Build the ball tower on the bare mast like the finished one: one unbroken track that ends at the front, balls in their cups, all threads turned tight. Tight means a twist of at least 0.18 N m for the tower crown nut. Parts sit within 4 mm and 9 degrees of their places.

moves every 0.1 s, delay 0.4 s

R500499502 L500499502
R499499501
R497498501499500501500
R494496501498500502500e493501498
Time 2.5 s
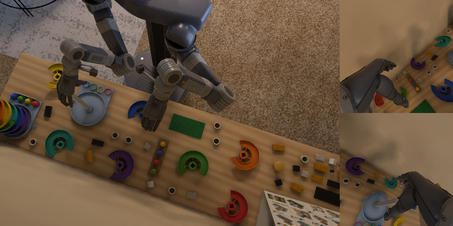C578 R396786332500600500451500413096t515488623i521606624m504606625r487607622l472604602e443799372 L480760305500600500549500587096t515512623i521394624m504394625r487393622l472396602e548763322

R490493500496500503500e489503497
R487490499495500504500e485503496
R484488499494501505500e481504496
R481486500493501506500e478505496
R479483500492500508500e474505496
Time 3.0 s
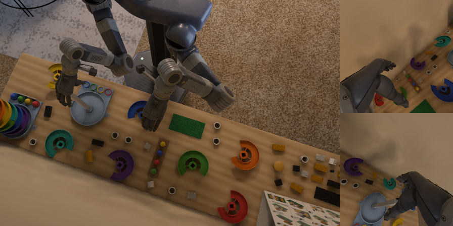C578 R395784332498600498452498413096t515488623i521606624m504606625r487607622l472604602e441799371 L480760305500600500549500587096t515512623i521394624m504394625r487393622l472396602e548763322

R478481500492499510500e470506496
R477481501492499511500e466506498
R477480502493498512500e463507500
R478480503493498513500e459507503
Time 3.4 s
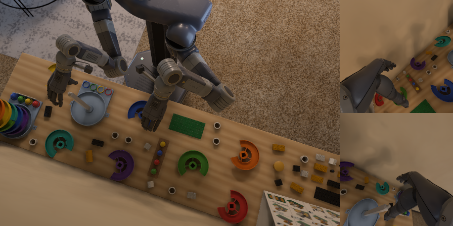C578 R388780330491599490451487414096t515488623i521606624m504606625r487607622l472604602e433800369 L480760305500600500549500587096t515512623i521394624m504394625r487393622l472396602e548763322

R479482504494497514500e458508506
R480484504495496514500e457508509
R482487505497495515500e456508512
R485491505499495515500e455509517
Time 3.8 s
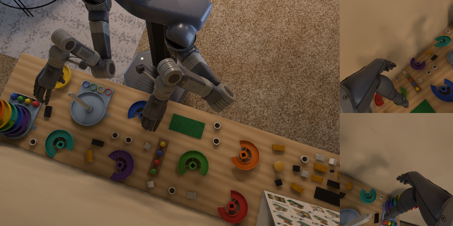C578 R376770330472593478458467415096t515488623i521606624m504606625r487607622l472604602e419803368 L480760305500600500549500587096t515512623i521394624m504394625r487393622l472396602e548763322

R487496505501494515500e455509522
R489502506503493514500e456509526
R491510506505492513500e458509530
R492515507507491511500e460508534
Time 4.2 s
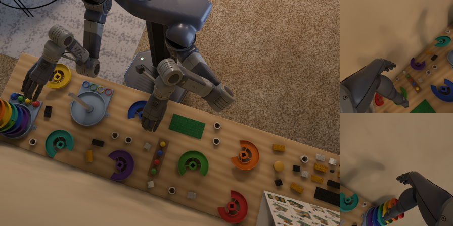C578 R367763331453583470473454415096t515488623i521606624m504606625r487607622l472604602e399806372 L480761305500600500549500587096t515512623i521394624m504394625r487393622l472396602e548764322

R494520507508491508500e463507536
R495522506507491505500e466504538
R496521505506491501500e467499539
R496520505505492496500e469494540
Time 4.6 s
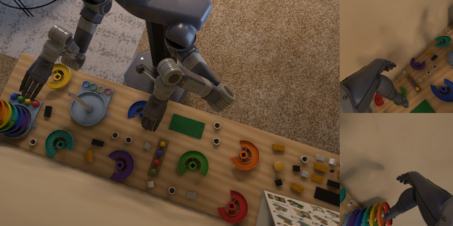C578 R363764332441574469490455411096t515488623i521606624m504606625r487607622l472604602e380810383 L480760305500600500549500587096t515512623i521394624m504394625r487393622l472396602e548764322

R496520506504494491500e471491541
R496522508504496488500e474489542
R496525511505497486500e478489543 L500500501
R496527514506498484500e483489543
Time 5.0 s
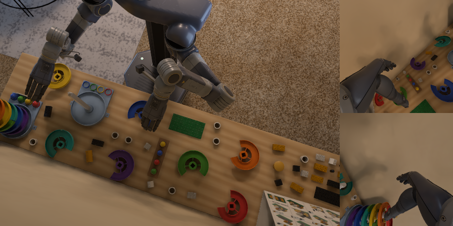C578 R360773334439573469506465407096t515488623i521606624m504606625r487607622l472604602e364811400 L480760305500600500549500587096t515512623i521394624m504394625r487393622l472396602e548764322

R497527517506500483500e487489542
R497526519506502482500e490490541
R498525521506503482500e493490539
R499523521505504482500e496491537
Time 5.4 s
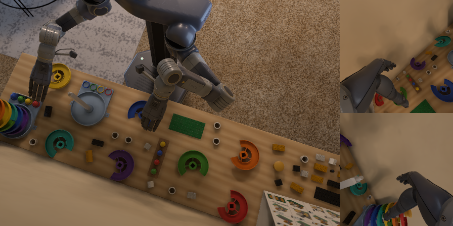C578 R359786338456585472507471404096t515488623i521606624m504606625r487607622l472604602e352807419 L480761305500600500549500587096t515512623i521394624m504394625r487393622l472396602e548764322

R499521521505505482500e499492535
R500518520504506483500e501492531
R501515519504506485500e501491528
R501513517503506486500e503493524
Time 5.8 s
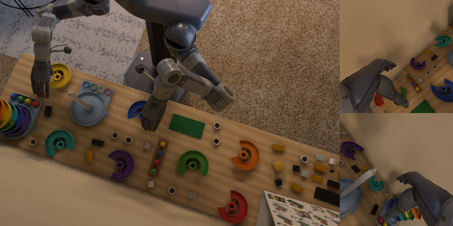C578 R359797346477595480498479402096t515488623i521606624m504606625r487607622l472604602e348802438 L480761305500600500549500587096t515512623i521394624m504394625r487393622l472396602e548764322

R500510515502506488500e504495520
R501507512502505490500e503496515
R501505510502503492500e502496511
R501504507501502494500e502497508
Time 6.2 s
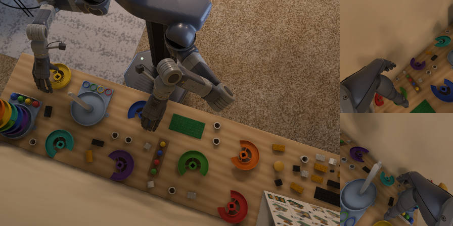C578 R360806356504599488484489402096t515488623i521606624m504606625r487607622l472604602e348798452 L480760305500600500549500587096t515512623i521394624m504394625r487393622l472396602e548764322

R501502504
R500500502500501499500
hold
hold
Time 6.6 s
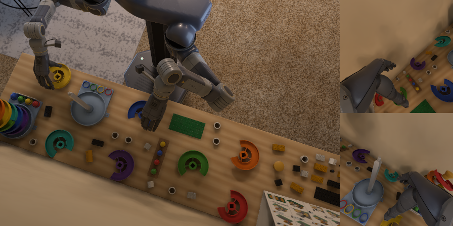C578 R360809360517598490476494403096t515488623i521606624m504606625r487607622l472604602e350797460 L480760305500600500549500587096t515512623i521394624m504394625r487393622l472396602e548764322

hold
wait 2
R502499501
hold
hold
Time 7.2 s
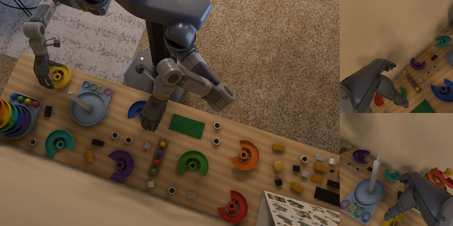C578 R360810361519598490474495403096t515488623i521606624m504606625r487607622l472604602e350797461 L480760305500600500549500587096t515512623i521394624m504394625r487393622l472396602e548764322

hold
L503509499500501501500e509507505
L505520496500503503500e521515513
L509532494501505505500e530522522
R501499501 L512541492502506506500e534530529
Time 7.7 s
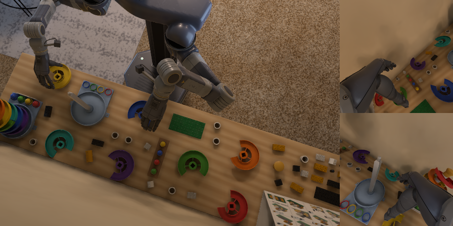C578 R361810361519598490474495403096t515488623i521606624m504606625r487607622l472604602e350796461 L480760305500600500549500587096t515512623i521394624m504394625r487393622l472396602e548764322

L513546490502506507500e528543529
L513549489502506508500e515556526
L513550489502507508500e507560527
L513549490502507507500e502556529
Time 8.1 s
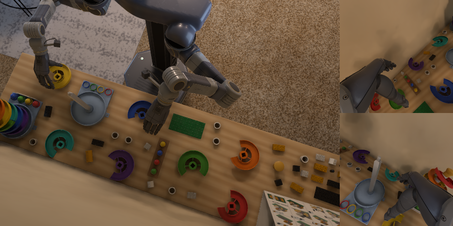C578 R360810361519598490474495403096t515488623i521606624m504606625r487607622l472604602e350796461 L482771303495600502553501585096t515512623i521394624m504394625r487393622l472396602e556769328

L512548490502506506500e496551528
L512545491502506506500e489547525
L510536493502505505500
L506526495501503503500
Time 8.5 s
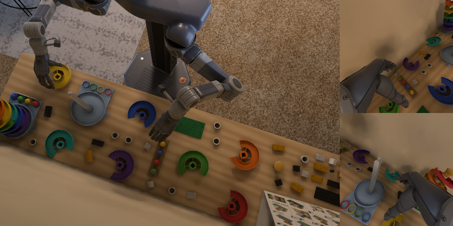C578 R360810361519598490474495403096t515488623i521606624m504606625r487607622l472604602e350797461 L487794298484598506562505579096t515512623i521394624m504394625r487393622l472396602e565792340

L503513497500501501500
L502503500
L501499502500500500500
hold
